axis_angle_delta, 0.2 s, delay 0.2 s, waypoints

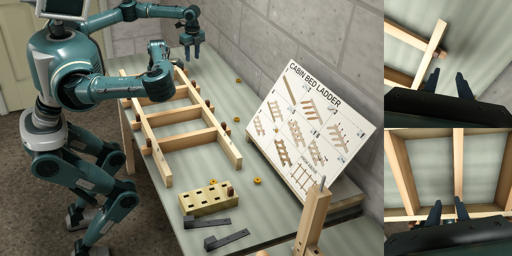R 347 -143 114, 0 0 -100, 16 -99 0, 31. L 585 131 113, 0 0 -100, 97 25 0, 39. Base. Camera 2 -1429 964, 28 75 -60, 94 -35 0

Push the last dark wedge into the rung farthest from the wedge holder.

right position: 1.4 -10.2 0.1; rotation: -0.04 0.06 -1.00 1.7
left rotation: 0.07 0.46 -0.89 0.6
base: 0.0 0.0 0.0
